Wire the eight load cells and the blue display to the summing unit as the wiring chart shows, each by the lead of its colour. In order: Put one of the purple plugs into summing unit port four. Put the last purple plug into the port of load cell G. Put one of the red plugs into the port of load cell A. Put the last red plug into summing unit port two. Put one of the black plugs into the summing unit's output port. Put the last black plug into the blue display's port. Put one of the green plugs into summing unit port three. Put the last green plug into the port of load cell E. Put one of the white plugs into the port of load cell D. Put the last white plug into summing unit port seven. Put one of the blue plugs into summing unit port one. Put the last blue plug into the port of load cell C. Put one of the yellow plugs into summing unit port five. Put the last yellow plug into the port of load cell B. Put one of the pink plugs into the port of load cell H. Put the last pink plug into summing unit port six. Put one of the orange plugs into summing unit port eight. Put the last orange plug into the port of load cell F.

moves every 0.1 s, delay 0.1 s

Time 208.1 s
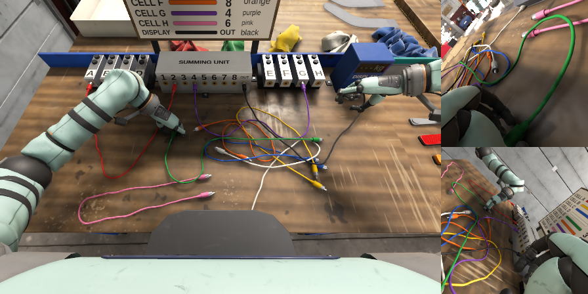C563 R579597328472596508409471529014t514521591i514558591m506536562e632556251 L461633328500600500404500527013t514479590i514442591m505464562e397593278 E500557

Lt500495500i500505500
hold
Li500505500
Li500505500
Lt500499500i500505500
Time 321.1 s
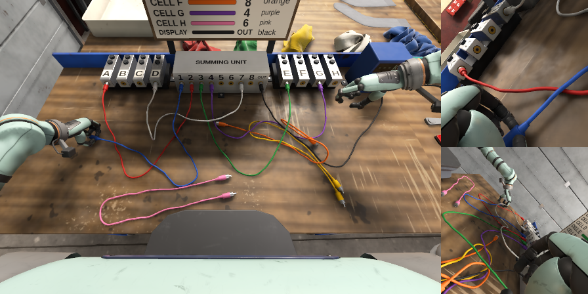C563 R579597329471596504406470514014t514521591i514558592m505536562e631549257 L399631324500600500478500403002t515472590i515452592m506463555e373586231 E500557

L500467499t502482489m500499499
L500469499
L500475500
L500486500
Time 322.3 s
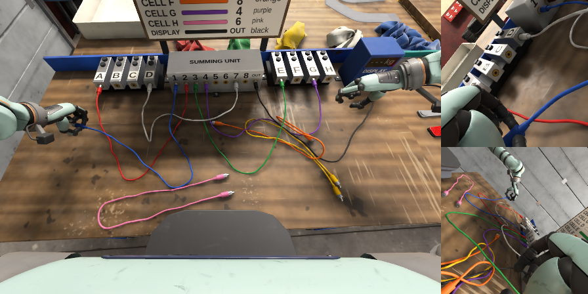C563 R579597329471595504406470514014t514521591i514558592m505536562e630549259 L399615323500600500478500403002t515472589i515452592m506462553e368576229 E500557

B488517441
B489516444
B490513454
B494508471
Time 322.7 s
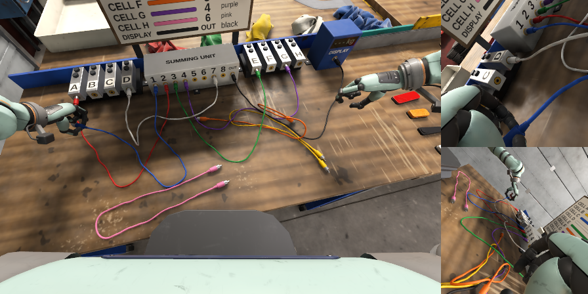C563 R579596329471596505406471514014t514521591i514558592m505536562e631549261 L399616324500600500478500403002t515472589i515452592m506462553e369576231 E500557

hold
Lt502482490i504519486m500500499
hold
hold
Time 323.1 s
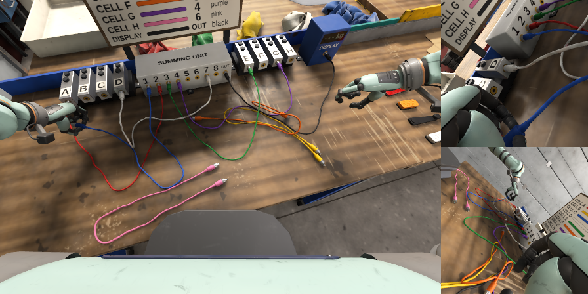C563 R579597329471596504406470514014t514521591i514558592m505536562e631549257 L399616324500600500478500403002t515472590i515452592m506462553e368576232 E500557

hold
hold
hold
hold
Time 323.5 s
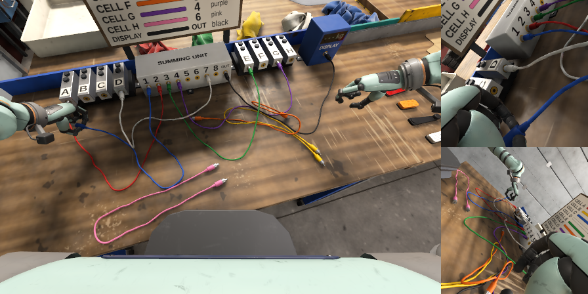C563 R579596329471596504406470514014t514521591i514558592m505536562e631549257 L399615324500600500478500403002t515472590i516452592m506463552e369576232 E500557

L503498502500507500500
L505497504500515500500
L506497506500522500500
L508497509500528500500
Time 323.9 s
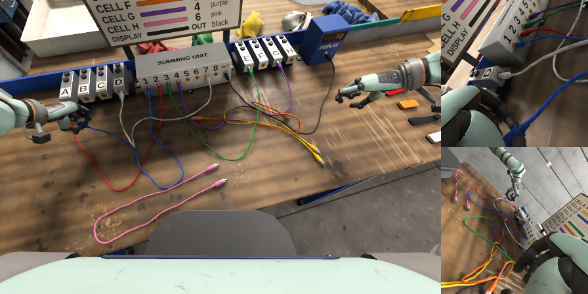C563 R579597329471596504406470514014t514521591i514558592m505536562e631549257 L401615325500600500463500407002t515472590i516452592m506463552e368575234 E500557

L509497510500530500500e504506524
L509497509500531500500
L510497509500531499500
L510497510501530499500
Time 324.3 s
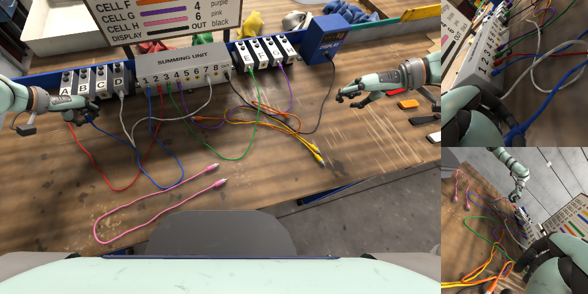C563 R579596329471596504406471514014t514521591i514558592m505536562e631549257 L405614329500600499426499433002t515472590i516452592m506463552e370576244 E500557

L509498511501530500500
L507501512500528500500
L503509514500519500500
L499515514500508501500
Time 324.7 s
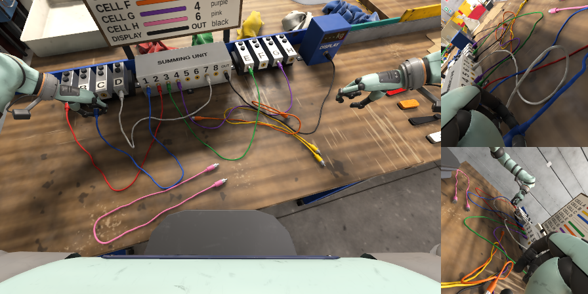C563 R579596329471596504406471514014t514521591i514558592m505536562e631549257 L408615335501600500405501470002t515472590i516452592m506463552e374577258 E500557

L498510508500502501500
L499502502
hold
hold
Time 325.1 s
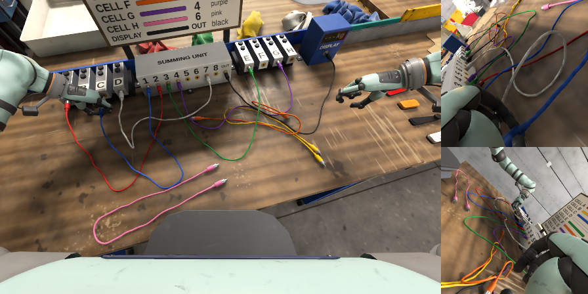C563 R579596329471596504406470514014t514521591i514558592m505536562e631548257 L408619338500600500403500474002t515472590i516452592m506463552e377580263 E500557

L497502509498499500500
L495505519496499499500
L495505521496499499500
L495503519497500499500
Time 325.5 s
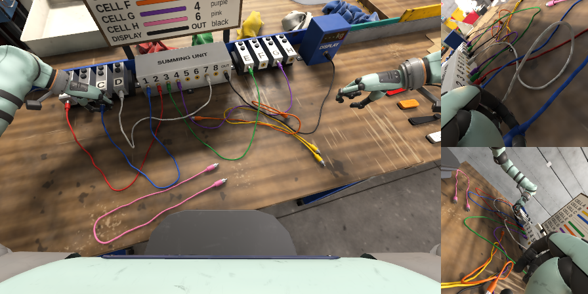C563 R579596329471596504406470514014t514521591i514558592m505536562e631549257 L406621344501600496404500474002t515472590i516452592m506463552e380580269 E500557

L495500515
L496498511
L497498509
L498498508
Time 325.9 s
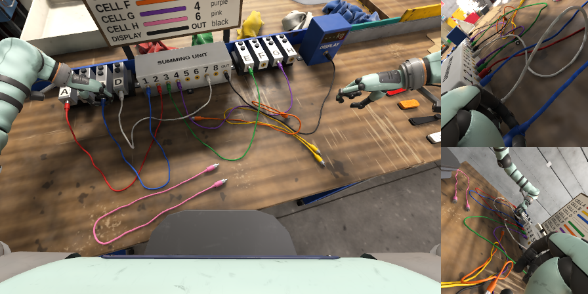C563 R579596329471596504406470514014t514521591i514558592m505536562e631548257 L404622350502600493404501474002t515472590i516452592m506463552e385578277 E500557

L498499509
L497499510
L497499508
hold
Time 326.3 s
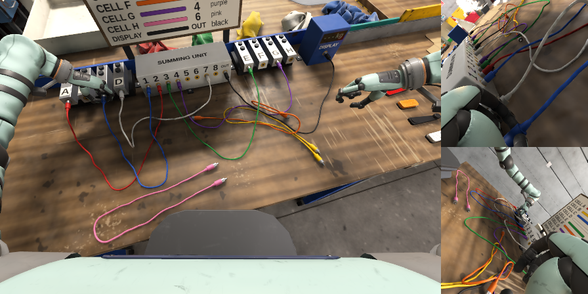C563 R579596329471595504406470514014t514521591i514558592m505536562e631549258 L403622354502600494403500474002t516472590i516452592m506463552e387577282 E500557

L498499503500499500500
hold
hold
L499498499
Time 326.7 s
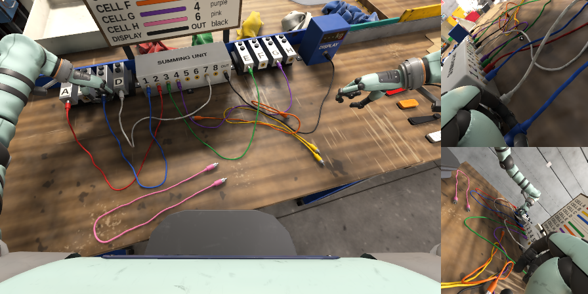C563 R579596329471595504406470514014t514521591i514558592m505536562e631549258 L403622354502600494404500473002t517472590i516452592m506463552e388577283 E500557

L500499496
L500499496
hold
hold
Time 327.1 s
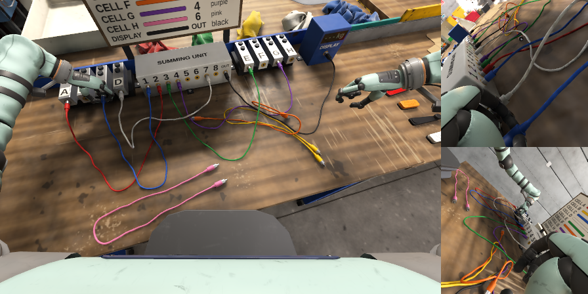C563 R579596329471596504406470514014t514521591i514558592m505536562e631549257 L404622352502600494404500473002t515472590i516452592m506463552e387578280 E500557

Lt502486493i503515489
Lt501495498i501506497
Lt500501500i500499500
Lt500501500
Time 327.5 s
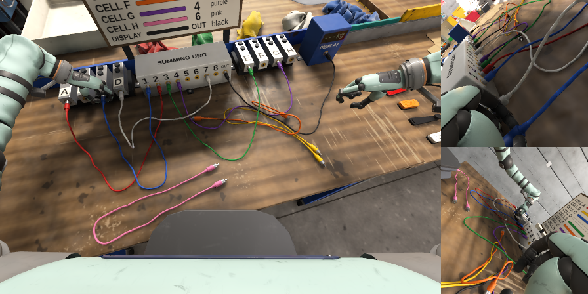C563 R579596329471596504406470514014t514521591i514558592m505536562e631548257 L404622352502600494404500473003t515472590i516452592m506463552e386578279 E500557

Lt500502500i500499500
Lt500502500i500498500
Lt500505500i500497499
Li500496499
Lt501502500m500500501
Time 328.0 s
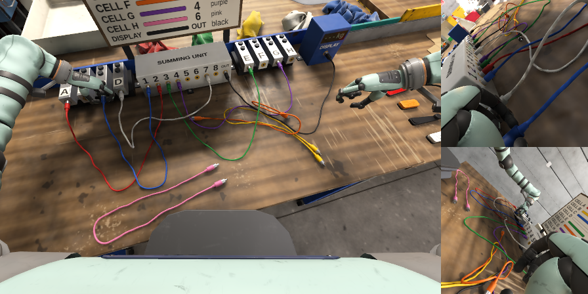C563 R579596329471596504406470514014t514521591i514558592m505536562e631548257 L404622352502600494404500473009t515476590i516448592m506463552e386578280 E500557

Lt500499500i499498500m500501505
L500497498m500501507
L501488495m500501507
L502479491t499502501i499497500m499500505
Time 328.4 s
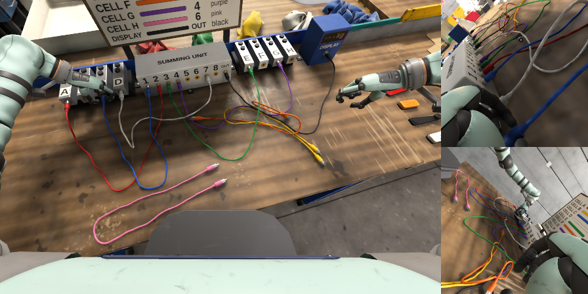C563 R579596329471596504406470514014t514521591i514558592m505536562e631548257 L404621352502600494404500473009t515477590i515446591m506464557e386578279 E500557

L504475482502500501500m499500503
L506476474504500501500m500500502
L507480474504500500500
L505486479503501500500i500499500
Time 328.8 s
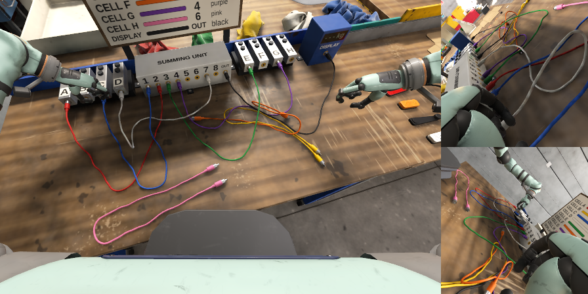C563 R579596329471596504406470514014t514521591i514558592m505536562e631548257 L406611344500600498404499473013t514479591i514443591m505464561e379575271 E500557

L503492489
hold
hold
L500499499
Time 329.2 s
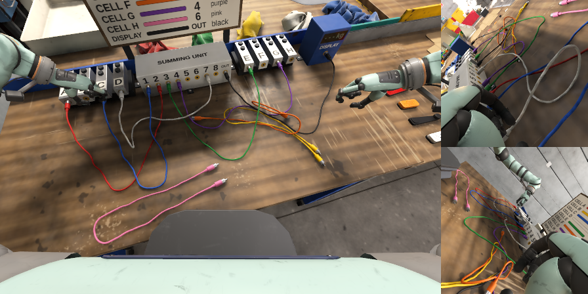C563 R579596329471596504406470514014t514521591i514558592m505536562e631549257 L407609341500600500404500474013t514479591i514442591m506464562e376574266 E500557

B500500499
B499497492
B499491480
B498485465
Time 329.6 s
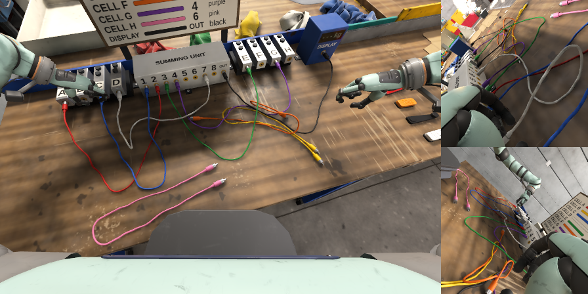C563 R580596329471596504405471514014t514521591i514558592m505536562e631548258 L408609340500600500404500474013t514479591i514442591m506464562e376574265 E500557

B496480452
B495475442
B495472435
B494470430
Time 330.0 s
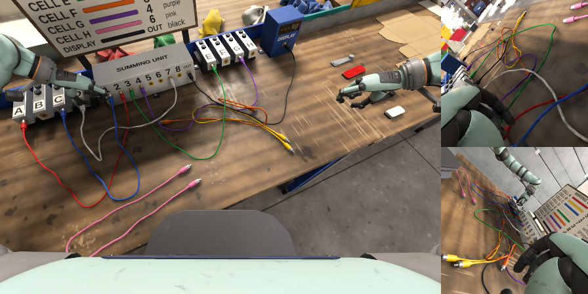C563 R580596329471596504406471514014t514521591i514558592m505536562e629548260 L408609340500600500404500474013t514479591i514442591m506464562e373574262 E500557

B494470428
B494471430
B495473436
B496476444
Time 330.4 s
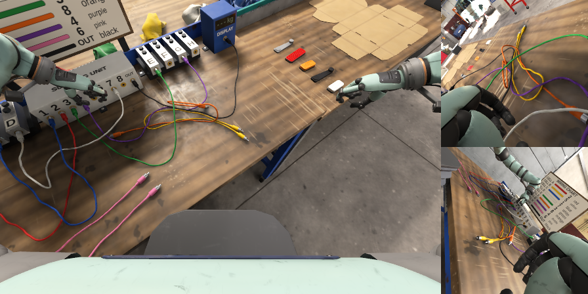C563 R579596329471595504406470514014t514521591i514558592m505536562e628548260 L407609340500600500404500474013t514479591i514442591m506464562e373574262 E500557

B497480455
B498486468
B499493483
hold
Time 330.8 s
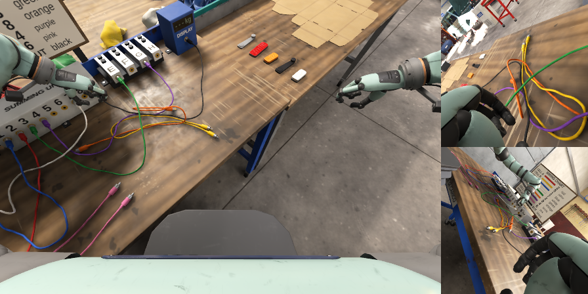C563 R579597329470595504406470514014t514521591i514558592m505536562e629549258 L407609340500600500404500474013t514479591i514442591m506464562e374574265 E500557

hold
hold
hold
hold
